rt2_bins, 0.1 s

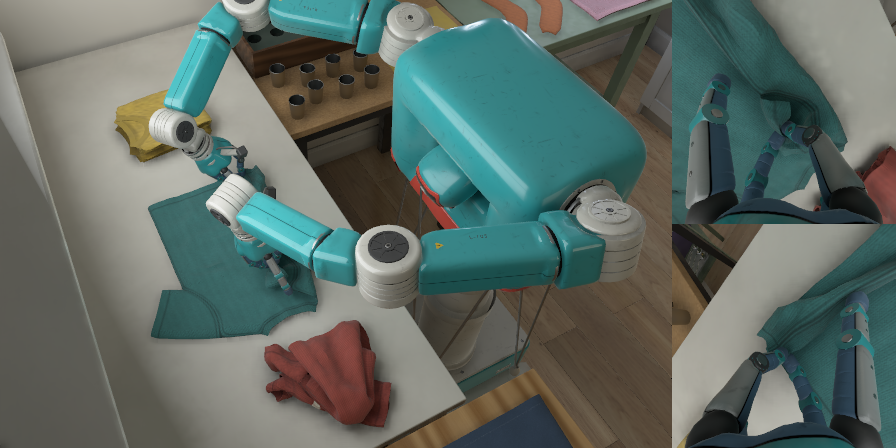R 408 -341 810, -53 0 -85, 85 0 -53, 0, tips 0 -3 124, 83 0 119, 0 6 124, -76 0 122. L 441 -88 823, -24 -1 -97, -97 0 24, 0, tips 0 6 124, 75 0 122, 0 -7 123, -75 0 122. Base. Camera 644 559 1799, -29 -54 -79, -89 46 1

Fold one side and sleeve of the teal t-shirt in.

0 128 128 128 128 128 128 255 128 128 128 128 128 128 128 128 128 128 128 128 128 128 128 128 128 128 255 128 128 128 128 128 128 128 128 128 128 128 128 128 128 128
